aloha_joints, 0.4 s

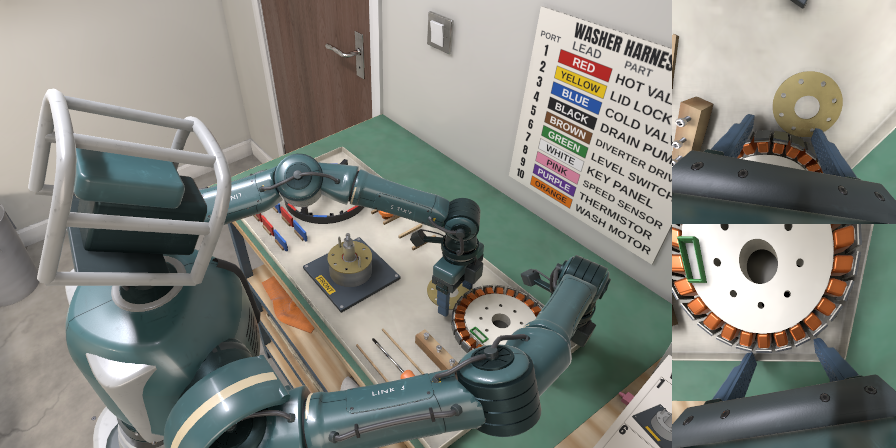R joints 103 31 -123 57 -63 74 95, 599 -286 35, -1 4 -100, 97 23 0, 80. L joints 101 -16 -126 40 -51 74 152, 550 -87 36, 1 -3 -100, 97 25 0, 80. Torso joints 337. Base. Camera 19 -561 878, 36 65 -67, 83 -55 -7
[1.771, -0.282, -2.193, 0.700, -0.890, 1.287, 2.651, 0.73, 1.804, 0.545, -2.153, 1.003, -1.101, 1.299, 1.665, 0.73, 0.337, 0.000, 0.000, 0.000]

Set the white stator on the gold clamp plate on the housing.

[1.742, -0.330, -2.192, 0.607, -0.888, 1.319, 2.626, 0.73, 1.809, 0.538, -2.152, 1.028, -1.104, 1.292, 1.694, 0.73, 0.337, 0.000, 0.000, 0.000]
